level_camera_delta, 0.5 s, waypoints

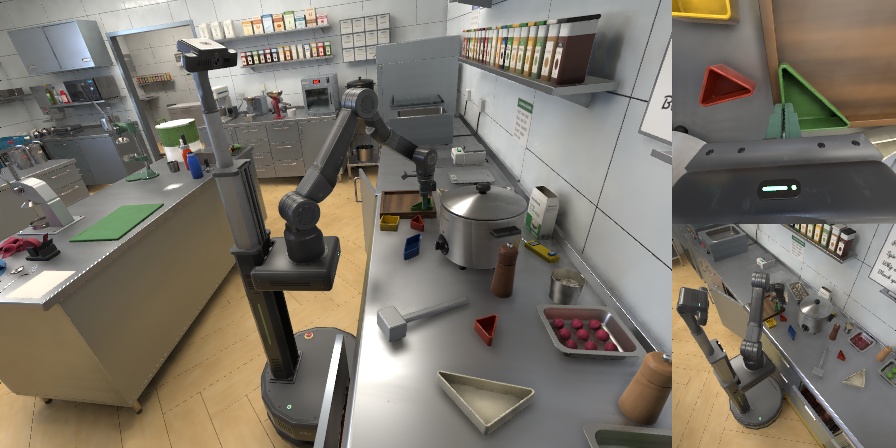R 320 658 1281, 0 100 0, 16 0 99, 3. Base. Camera 715, -5 48 88, 99 11 0

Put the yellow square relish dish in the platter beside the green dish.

R500497500500500500517
